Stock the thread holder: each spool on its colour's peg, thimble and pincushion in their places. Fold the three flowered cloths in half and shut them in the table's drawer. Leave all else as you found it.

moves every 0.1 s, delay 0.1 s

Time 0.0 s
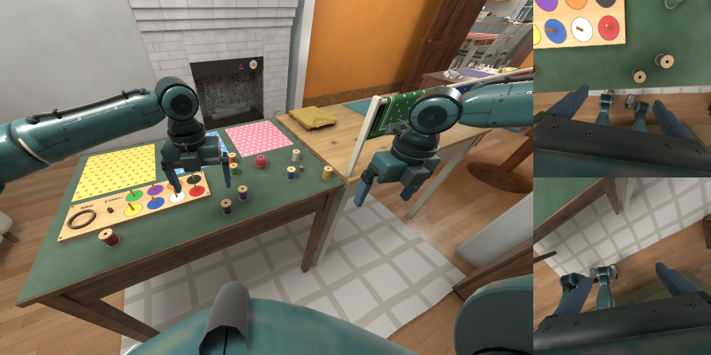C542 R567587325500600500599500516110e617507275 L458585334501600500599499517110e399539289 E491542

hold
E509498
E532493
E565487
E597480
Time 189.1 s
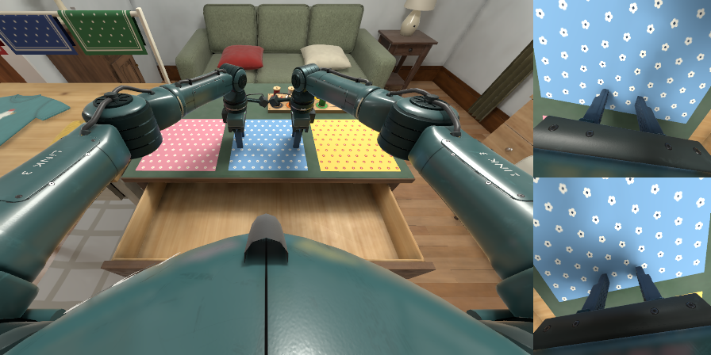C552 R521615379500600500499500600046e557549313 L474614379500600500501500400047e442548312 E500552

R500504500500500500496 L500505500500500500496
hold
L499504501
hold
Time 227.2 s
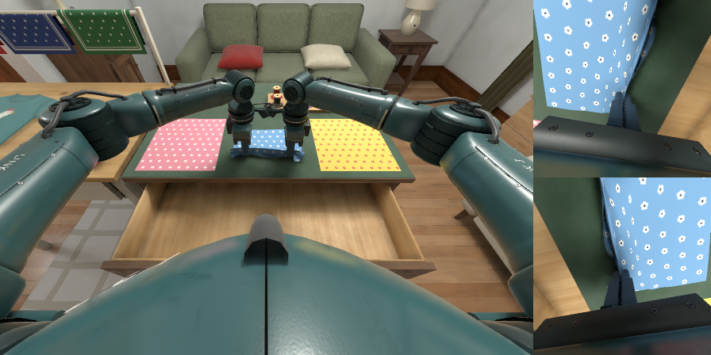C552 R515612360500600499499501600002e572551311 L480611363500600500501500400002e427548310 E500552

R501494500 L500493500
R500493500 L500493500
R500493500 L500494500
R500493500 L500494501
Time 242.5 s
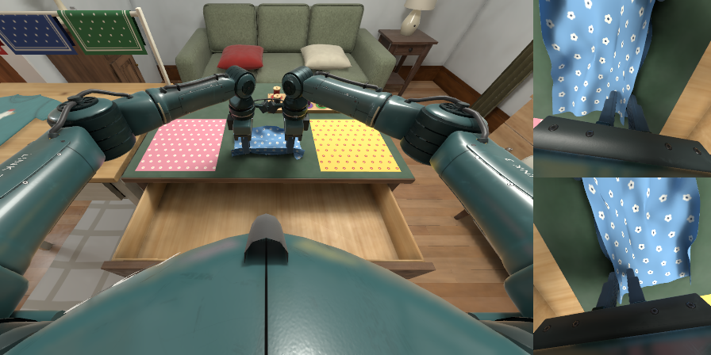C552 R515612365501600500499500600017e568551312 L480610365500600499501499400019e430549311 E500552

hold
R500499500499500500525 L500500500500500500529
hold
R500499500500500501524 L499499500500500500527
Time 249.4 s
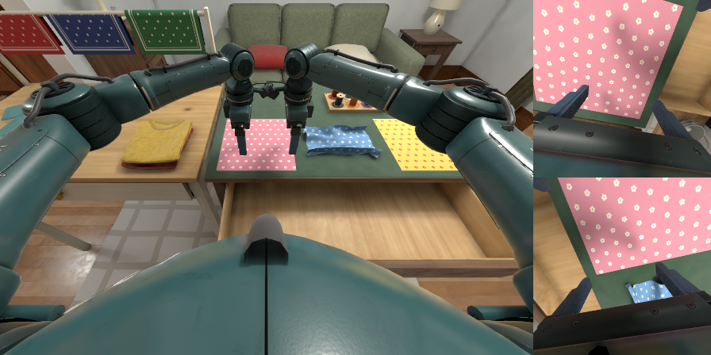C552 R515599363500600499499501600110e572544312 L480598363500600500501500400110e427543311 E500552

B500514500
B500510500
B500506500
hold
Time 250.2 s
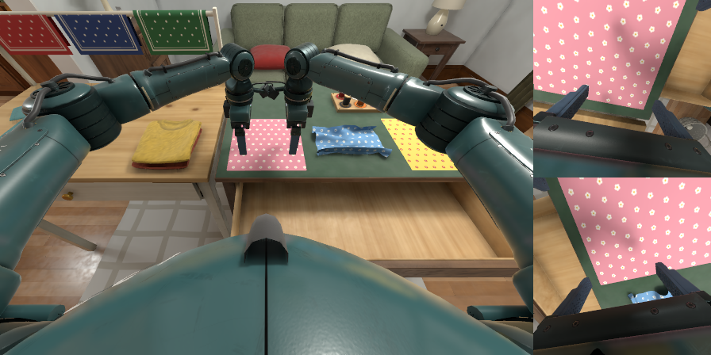C552 R515599363500600499499501600110e571544312 L480598363500600500501500400110e426543311 E500552

R504508512 L495508512
R506510515 L494509515
R505511517 L493510516
R506511518 L492511517
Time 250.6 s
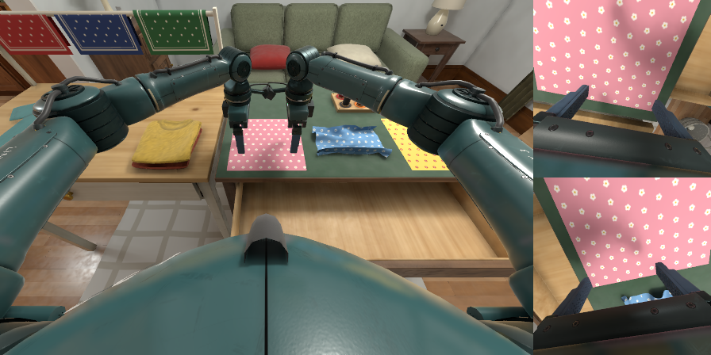C552 R517603368500600499499501600110e568546313 L478601368500600500501500400110e429544311 E500552

R506511517 L492512517
R505511516 L494511515
R503511513 L495510513
R502511510 L496510510
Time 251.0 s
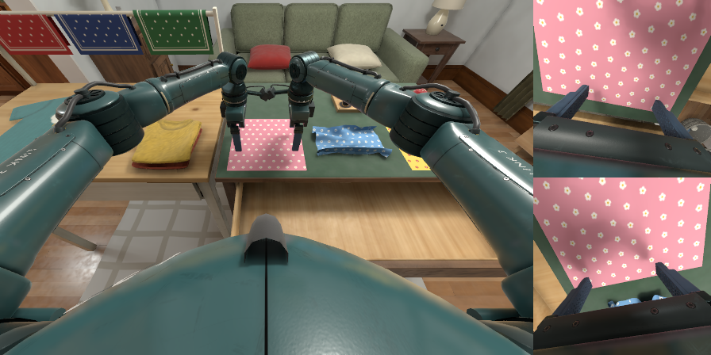C552 R519608375500600499499501600110e561547313 L474606375500600499501499400110e435546311 E500552

R501510507 L499510507
R501508505 L500509505
R500507504 L500507504
R500505503 L500505503
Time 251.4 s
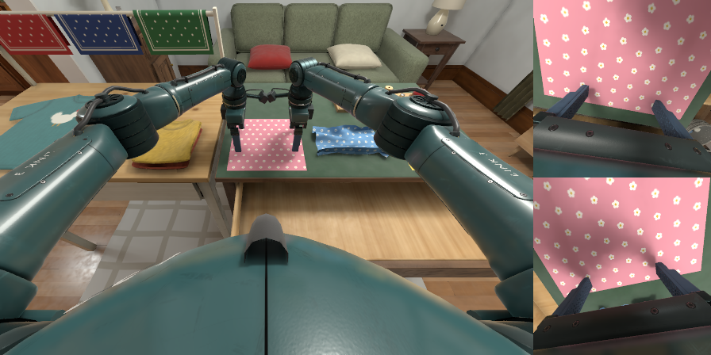C552 R520612378500600498499502600110e555549313 L473611378500600500501500400110e440548312 E500552

R499503501 L500503502
hold
hold
hold
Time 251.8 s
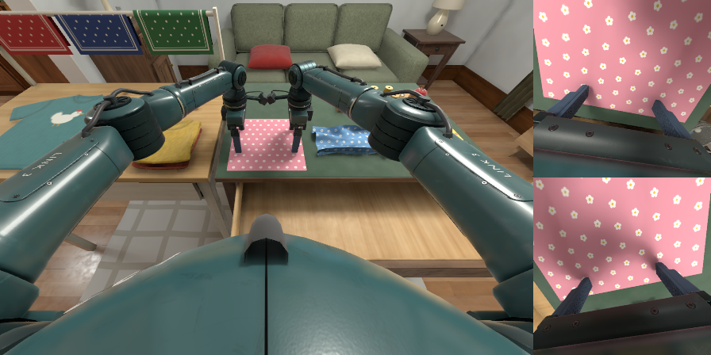C552 R519614379500600499498501600110e554549313 L473612379500600500501500400110e442549311 E500552

hold
R501500501
hold
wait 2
L500500501
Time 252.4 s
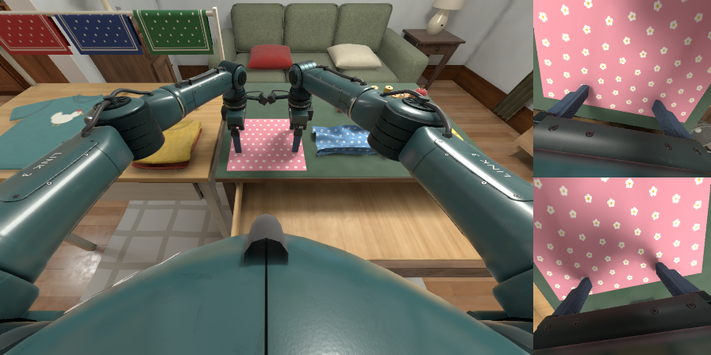C552 R520614379500600499499501600110e553549313 L473612379500600500501500400110e442549311 E500552

R500502500 L500502501
R500504500 L500504500
R500504500 L500505499
R500504500 L500504500
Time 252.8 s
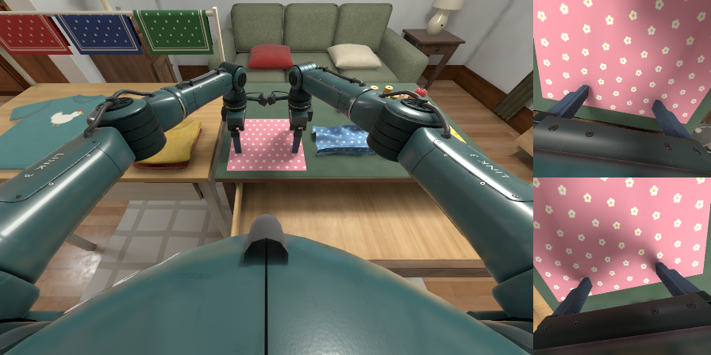C552 R520615379500600499499501600110e553550313 L473613379500600500501500400110e443549311 E500552

R500504500 L500504500
R500505500 L500505500
hold
R500505500
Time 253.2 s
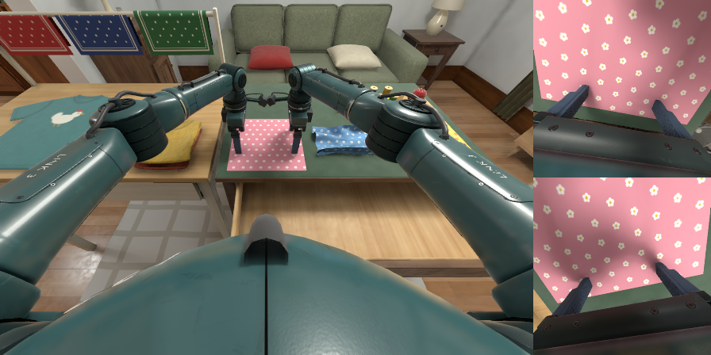C552 R520615380500600500499500600110e553550313 L473614380500600500501500400110e443550312 E500552

hold
R500505500499500500497 L500505500500499500497
L500506500
L500506500500500500500
L500505500
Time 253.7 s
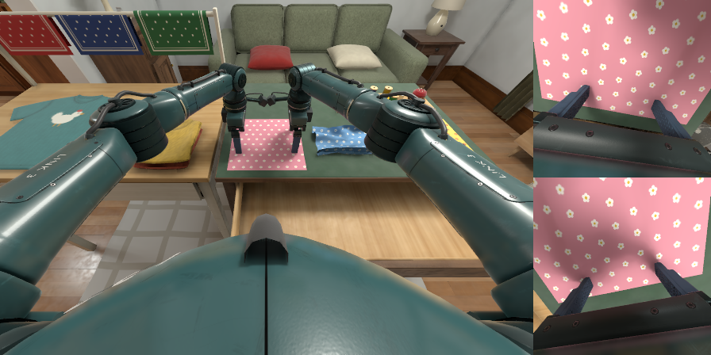C552 R520615380500600499499501600107e552550313 L473614380500600500502500400107e443550312 E500552

R500505499499500501497 L500505501500500500497
hold
hold
hold
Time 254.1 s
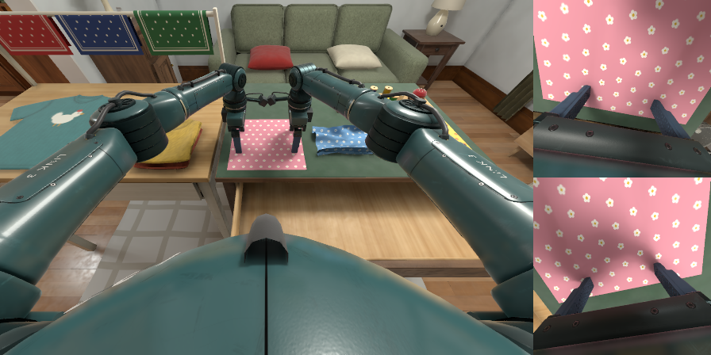C552 R520615380500600500499500600104e553550313 L473614380500600500502500400104e444550312 E500552

R500505499499500500496 L500505500500500500497
hold
L500506500500500500497
hold
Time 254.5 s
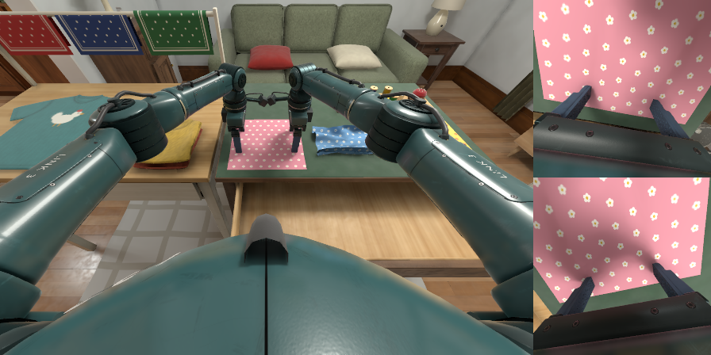C552 R520615380500600499499501600101e553550313 L473614379500600500501500400102e443550312 E500552

R500506499499500500497 L500505500500500500497
hold
hold
R500505499
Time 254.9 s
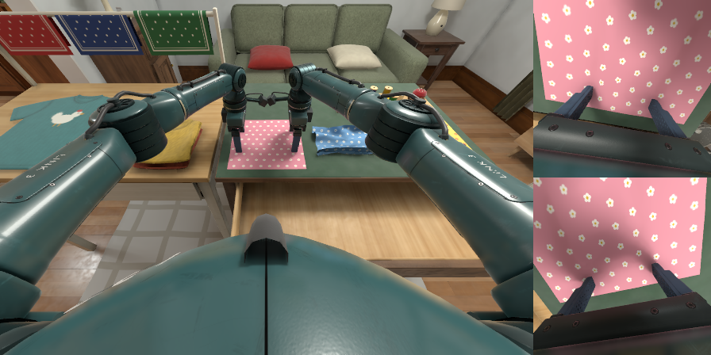C552 R520615380500600500499500600098e553550313 L473614379500600500501500400097e443550312 E500552

R500505499499500500496 L500506501500500501497
L500506501500500501508
L499505500
R500506500
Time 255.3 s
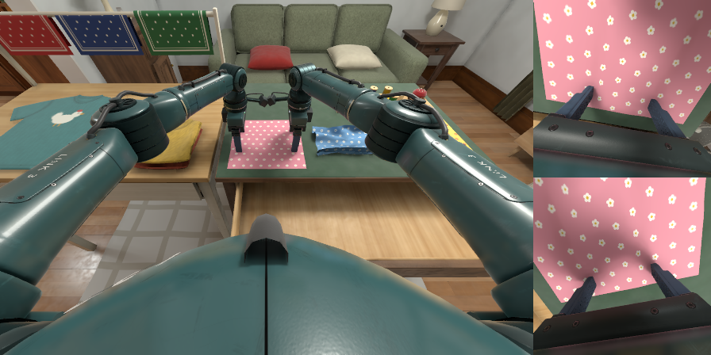C552 R520615380500600499498501600095e552550313 L473614380500600500501500400094e444550312 E500552

R500506499499500500497 L499505500500499500497
hold
R500505499 L500506501500500500500
hold
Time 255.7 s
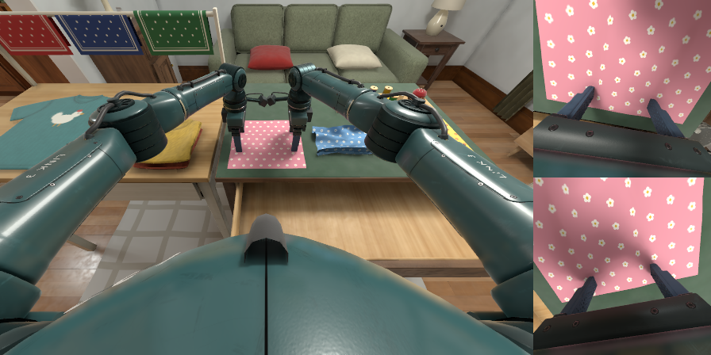C552 R520615380500600499498501600092e552550313 L473614379500600500502500400092e443550312 E500552

hold
R500506499 L499505501
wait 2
R500504499 L499503500
R500501499499500500496 L499501500500500500497
R500497497 L500496498
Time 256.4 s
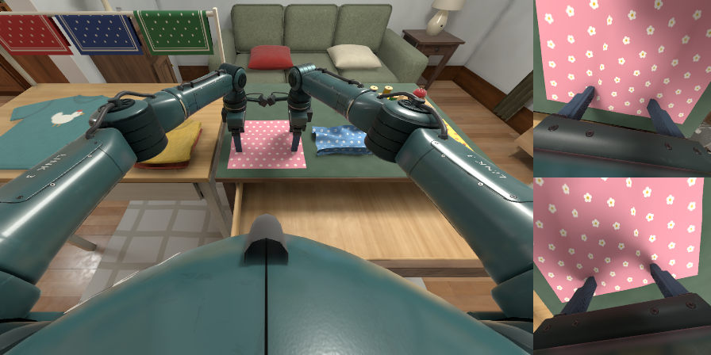C552 R519615380500600499498501600092e552550313 L473614379500600500502500400092e443550312 E500552

R500492493500500500490 L500492495500500500490
R501490488500500500487 L499490490500500500487
R501491483500500500483 L500491484500500500483
R500495478 L500495479
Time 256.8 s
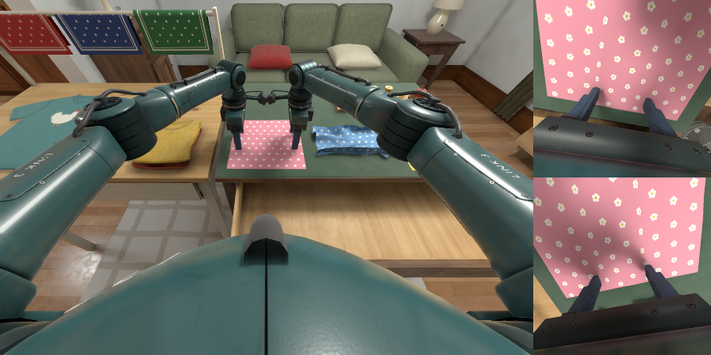C552 R520612377500600500498500600075e559549313 L473611377500600500502500400076e437549311 E500552

R501498475500500501483 L499498475500500500483
R501500474 L499500474
R501501473500500500490 L500501473500500500490
R501501474 L500502474
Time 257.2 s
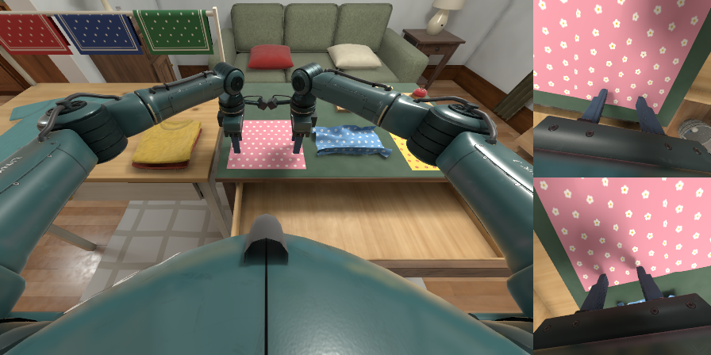C552 R520611366499600501499499600049e572551311 L473609367500600501502501400050e425550309 E500552

R501502475e518500494 L499502476e482500495
R500504478 L500503479
R500505482 L500505482500500500500
R501507487 L500507487
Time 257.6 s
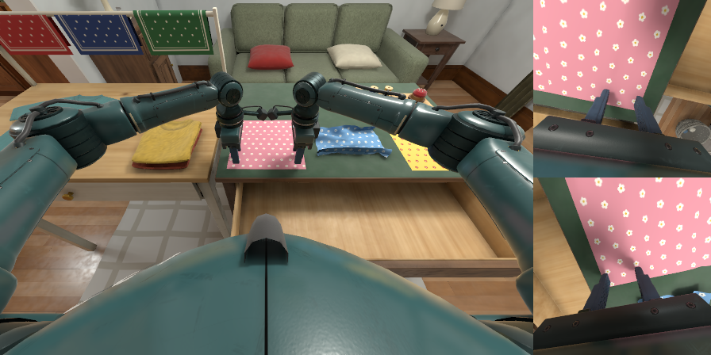C552 R520612356500600501499499600044e581552308 L473610356500600501502501400044e417551307 E500552

R500507491 L500506492
R500505495 L500505495
R500503497 L500504497
hold
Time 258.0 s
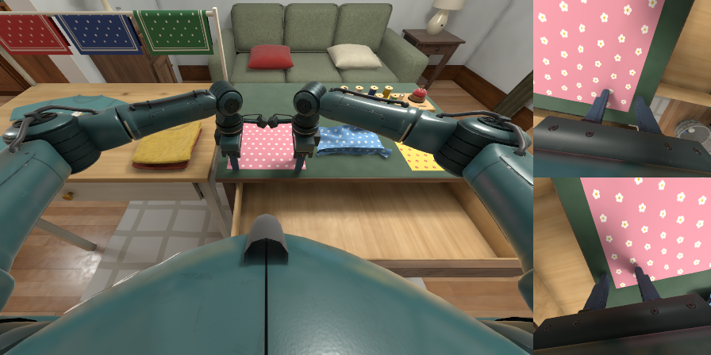C552 R521614351500600501499499600044e583554307 L473612352500600502502502400044e414552306 E500552

hold
hold
R500501500
R500502500 L500501500
R500503500 L500503500
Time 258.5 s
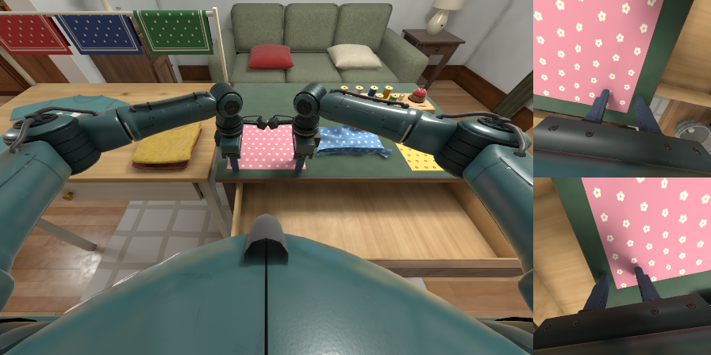C552 R521615351500600501498499600044e583554307 L473613352500600501502501400044e414553306 E500552

R500503500 L500504500
R500503500500500500496 L501503500500500500496
L500503500
R500504500500500500496 L500504500500500500494
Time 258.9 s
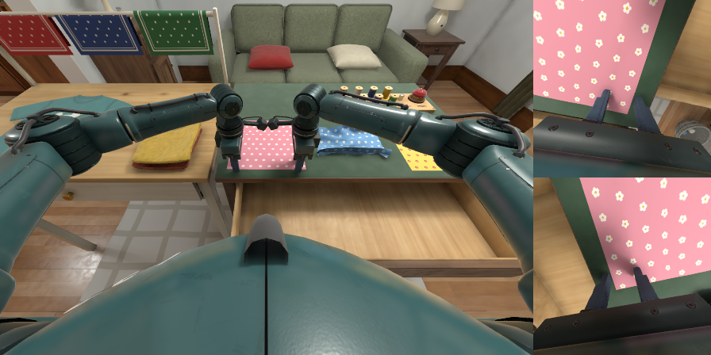C552 R521615351499600501499499600040e583554307 L474614352500600502502502400040e414553306 E500552

L500504499
R500503499 L500503498499500500497
R500503499499499500497 L500503498499500500490
L500504499
